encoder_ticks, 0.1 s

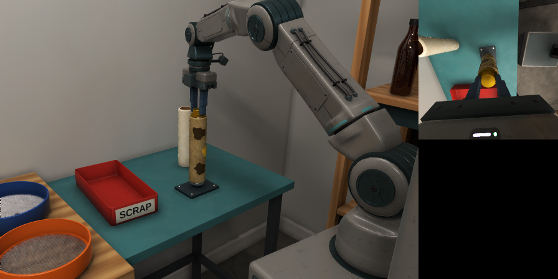R joints -9 45 -18 62 13 75 77, 700 0 276, 0 0 -100, -99 -11 0, 32. Torso joints 512. Camera -271 608 603, 78 -52 -35, -55 -84 3
1947,2563,1848,2748,2196,2899,2920,32,512

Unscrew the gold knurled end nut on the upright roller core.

1980,2558,1916,2746,2147,2897,2630,22,512
